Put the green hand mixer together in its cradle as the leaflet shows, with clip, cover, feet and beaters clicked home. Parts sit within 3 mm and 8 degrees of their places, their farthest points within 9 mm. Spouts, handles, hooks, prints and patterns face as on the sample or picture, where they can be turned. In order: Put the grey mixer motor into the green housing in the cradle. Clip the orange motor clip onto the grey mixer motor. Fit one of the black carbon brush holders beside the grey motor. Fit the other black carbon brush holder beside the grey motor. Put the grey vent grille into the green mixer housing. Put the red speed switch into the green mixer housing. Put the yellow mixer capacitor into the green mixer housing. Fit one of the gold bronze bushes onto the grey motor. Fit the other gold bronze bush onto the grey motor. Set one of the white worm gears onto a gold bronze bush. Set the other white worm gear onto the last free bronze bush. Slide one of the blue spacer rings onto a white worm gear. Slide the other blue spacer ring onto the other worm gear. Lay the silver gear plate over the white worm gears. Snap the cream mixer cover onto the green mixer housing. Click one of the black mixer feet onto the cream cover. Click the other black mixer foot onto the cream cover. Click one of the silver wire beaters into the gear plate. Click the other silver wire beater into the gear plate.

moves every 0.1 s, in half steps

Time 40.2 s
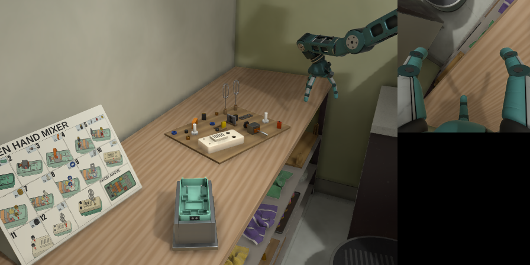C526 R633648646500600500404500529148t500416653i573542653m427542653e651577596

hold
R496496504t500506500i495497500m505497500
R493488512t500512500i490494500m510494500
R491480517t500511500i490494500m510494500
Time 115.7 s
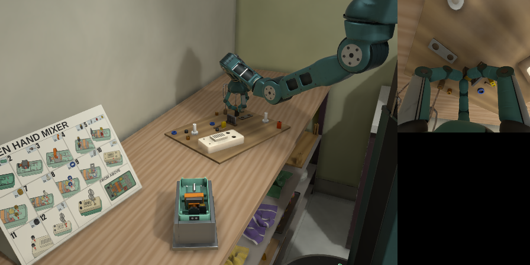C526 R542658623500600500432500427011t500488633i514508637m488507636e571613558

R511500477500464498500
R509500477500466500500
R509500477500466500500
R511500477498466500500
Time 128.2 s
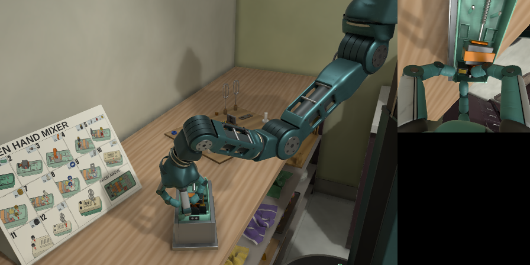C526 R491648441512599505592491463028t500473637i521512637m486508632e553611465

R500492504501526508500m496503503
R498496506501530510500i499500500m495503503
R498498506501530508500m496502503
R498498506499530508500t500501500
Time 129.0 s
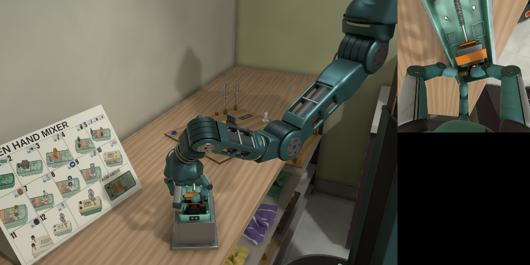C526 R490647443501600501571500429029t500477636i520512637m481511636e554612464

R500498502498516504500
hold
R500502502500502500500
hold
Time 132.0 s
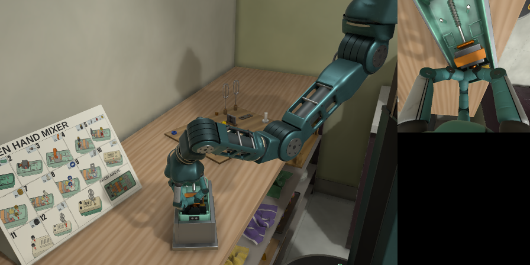C526 R490648443500600500565500424000t500493637i506503636m494504637e554612464

R499478508t500487500i512507500m489506500
R495478520500502500500t500488501m489506501
R490482557500504500500
R486486593500508498500
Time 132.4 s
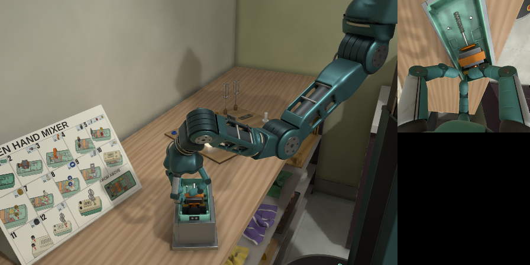C526 R489643448499600500564500423023t500480637i517510636m483510637e553612466

R489492615500508498500
R493492617500508500500
R501494616500508500500
R505494612500508500500
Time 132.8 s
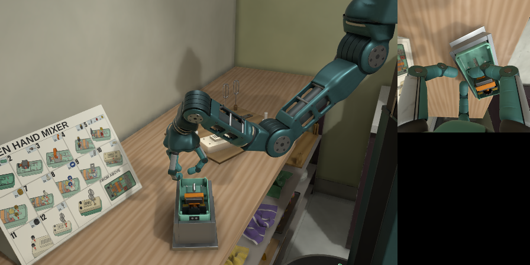C526 R488642469500600500560500420025t500479637i518510636m482510637e551617479

R509496612500508500500
R511498614502508500500
R515498613502510500500
R517498613500510500500
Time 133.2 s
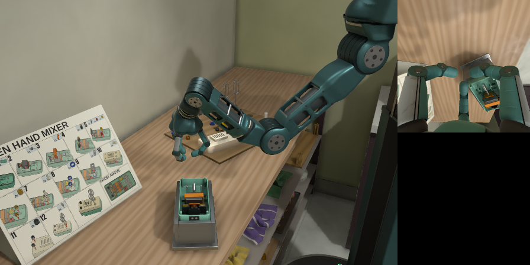C526 R490641496500600500554500416025t500479637i518510636m482510637e552622491

R519498613500508498500
R519498613502508500500
R521500613502510500500
R525502613502510500500
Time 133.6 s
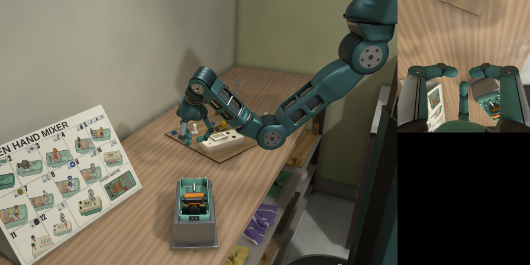C526 R494641520500600500549500413025t500479637i518510636m482510637e554625503

R527502610500510500500
R529504610500510500500
R531504610502510500500
R533504608502510500500
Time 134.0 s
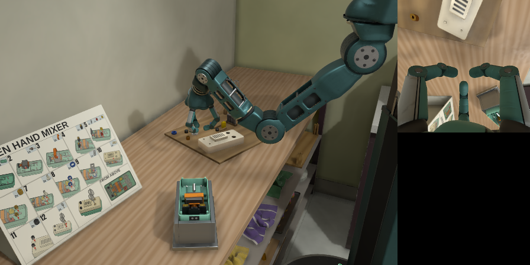C526 R500641540500600499543499410025t500479637i518510636m482510637e557626516

R537504606502510500500
R539506608500510500500
R539508608500510500500
R541508606502510500500
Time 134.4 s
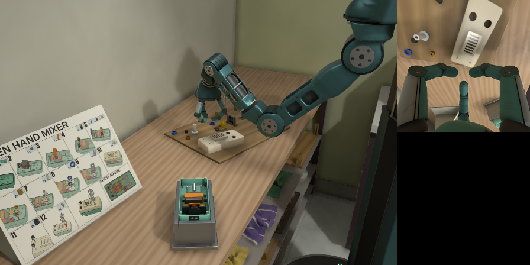C526 R508643565500600499536499407025t500479637i518510636m482510637e561626527

R543508603502508500500
R545508603502508500500
R547510605502508500500
R547512603500510500500
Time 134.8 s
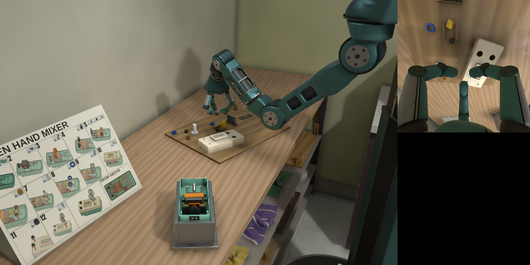C526 R518644587500600500530500405025t500479637i518510636m482510637e566625538

R551512601500510500500
R552512599502510500500
R558516596502508500500
R558520588500508502500
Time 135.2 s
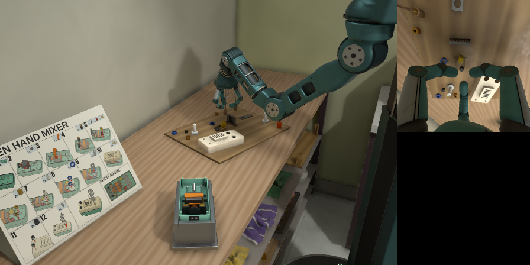C526 R527647606501600500524500403025t500479637i518510636m482510637e571622549

R544528561500506502500
R522532531502504500500
R507534508502502500500
R500528500
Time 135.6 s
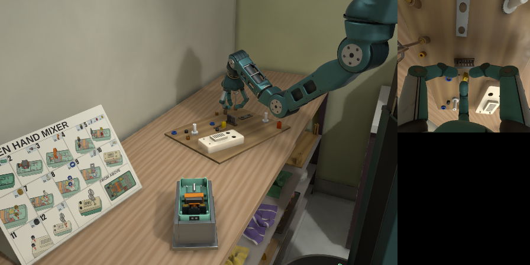C526 R535654617500600500520500402025t500479637i518510636m482510637e575622552

R500518498
hold
hold
hold
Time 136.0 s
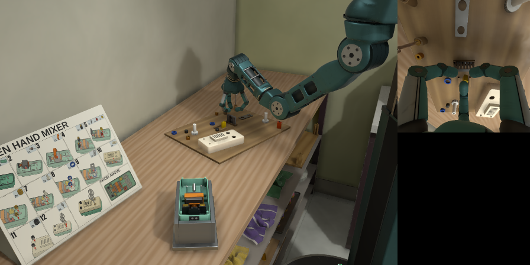C526 R535656617500600500520500402025t500479637i518510636m482510637e576623551

R500508498500502500500
R500518498500504500500
R500528498500504500500
R500530500
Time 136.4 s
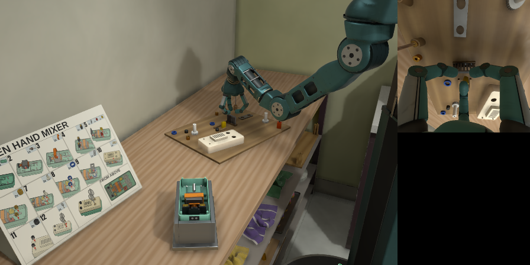C526 R535659616500600500518500402025t500479637i518510636m482510637e576624550

R500528500500502500500
R500522500
R500514498
hold
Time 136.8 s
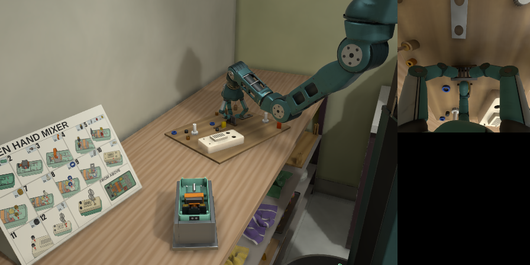C526 R535664616500600500517500401025t500479637i518510636m482510637e577625549

hold
Rt500503500i498499500m503498500
Rt500506500i496498500m505497500
hold
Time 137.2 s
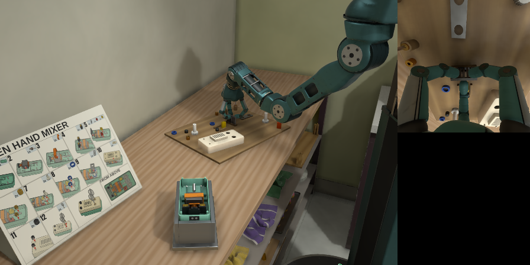C526 R535664616500600500517500401018t500483637i516509636m485509637e577625549

Rt500504500i496498500m505497500
Rt500504500i496498500m505497500
Rt500504500i496498500
Rt500500499i498499499m502499498
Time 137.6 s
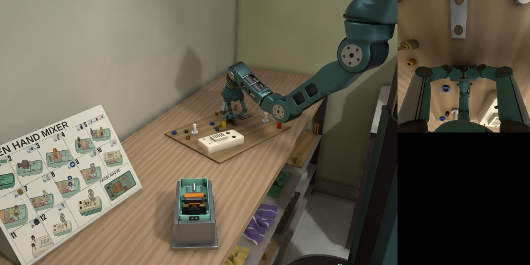C526 R535664616500600500517500401010t500487637i512507637m489507638e577625549

Rt500501498i496498497m504498496
Rt500503497i494497495m507496494
hold
R500496500t500504498i494496496m508496495
R498486500
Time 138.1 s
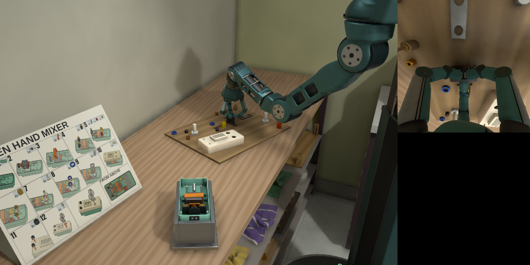C526 R535664616500600500517500401008t500488635i511506635m489507636e577625549

R498474500t500502499
R498466500
R500466500
R502478500
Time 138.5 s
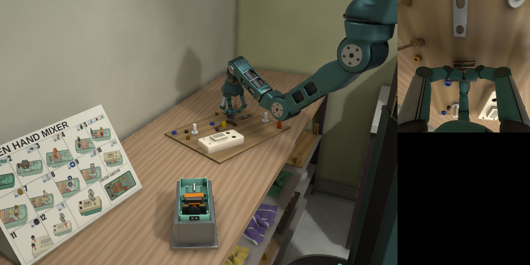C526 R534658617500600500517500401007t500489635i510506635m488507637e576624551

hold
R500500500
hold
hold
R500494500
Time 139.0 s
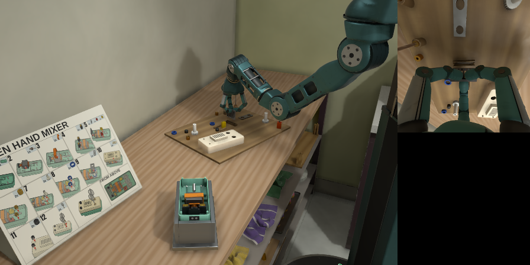C526 R535657616500600500517500401007t500489635i510506635m488507637e576623551

R500484500e500484500
R500472500e500470500
R500462500e500460498
R500454498e500458500
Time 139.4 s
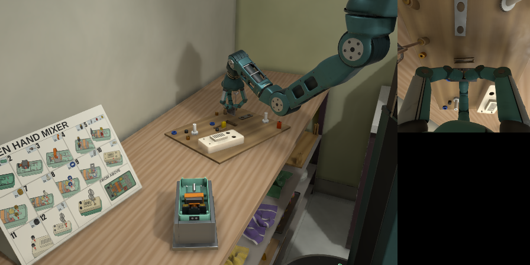C526 R535653617500600500517500401007t500489635i510506635m488507637e576618551

R500444500e498454502
R500448500e498454502
R500456500e500456500
R500458500e500458500
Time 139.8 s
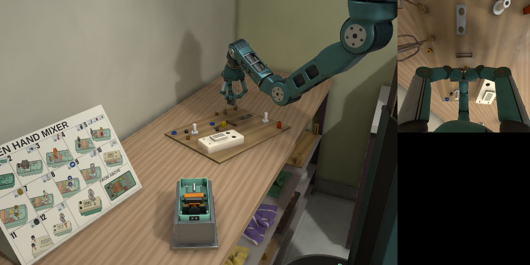C526 R535641616500600500517500401007t500489635i510506635m488507637e575609551

R500460500e500460500
R500458500e500460500
R500460500e500460500
R500460500e500460500
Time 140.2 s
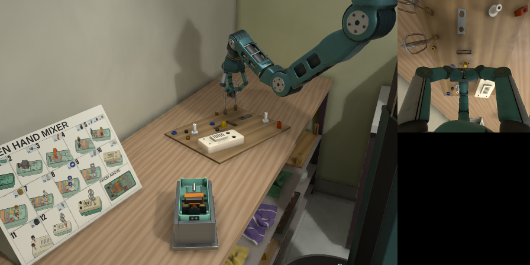C526 R535632617500600500517500401007t500489635i510506635m488507637e575600551

R500462500e502460498
R500460498e502458498
R500456498e500456500
R500454500e500456500
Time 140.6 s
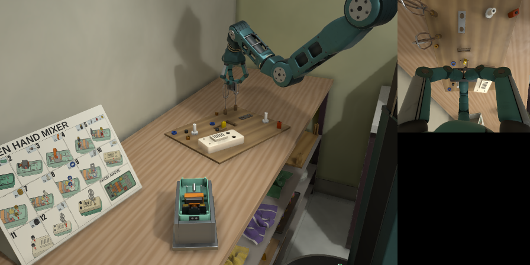C526 R535624616500600500517500401007t500489635i510506635m488507637e575591551

R500458500e500458500
R500460500e500458500
R500458500e500458500
R500458500e500458500
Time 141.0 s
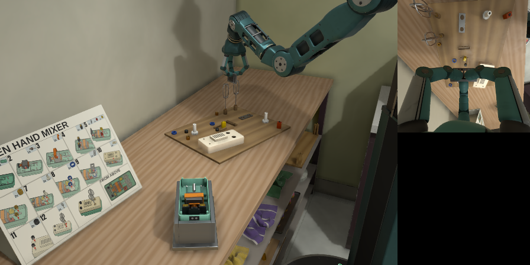C526 R535615616500600500517500401007t500489635i510506635m488507637e575583551

R500458500e500458500
R500466500e502460498
R500474500e502466496
Re502482498
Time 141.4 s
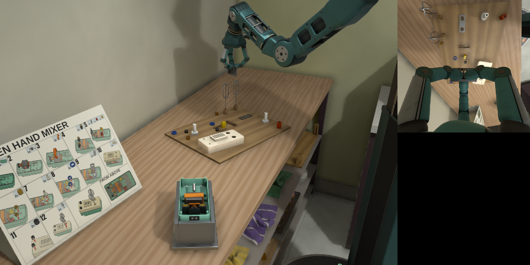C526 R535608616500600500517500401007t500489635i510506635m488507637e576574551

R500496500
hold
hold
hold
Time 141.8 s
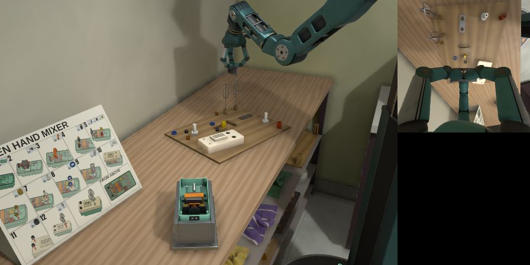C526 R535607617500600500517500401007t500489635i510506635m488507637e576574551

R500490498
R500484498
R496478494
R489480485500498500500
